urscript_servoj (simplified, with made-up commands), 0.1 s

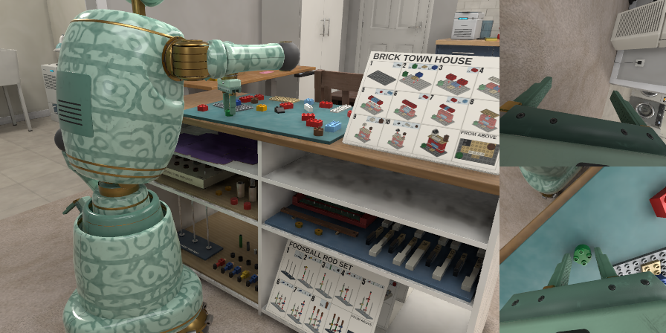R joints 107 28 -92 113 123 -108 -36, 470 -80 813, 0 -1 -100, 41 91 -1, 43. L joints -14 0 3 62 114 81 17, 18 392 361, -43 63 -64, -4 70 72, 110. Torso joints 163. Base. Camera -659 -1044 1148, 74 57 -36, 61 -79 -1
right: servoj([1.8601, 0.4883, -1.6040, 1.9747, 2.1420, -1.8773, -0.6361])
right: rq_move(154)
left: servoj([-0.2509, 0.0078, 0.0562, 1.0876, 1.9978, 1.4098, 0.3045])
left: rq_move(0)
set_torso([0.163])
set_base([0.000, 0.000, 0.0000])

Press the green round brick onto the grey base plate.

right: servoj([1.8599, 0.4872, -1.6043, 1.9744, 2.1419, -1.8771, -0.6353])
right: rq_move(247)
set_base([0.000, 0.000, 0.0001])
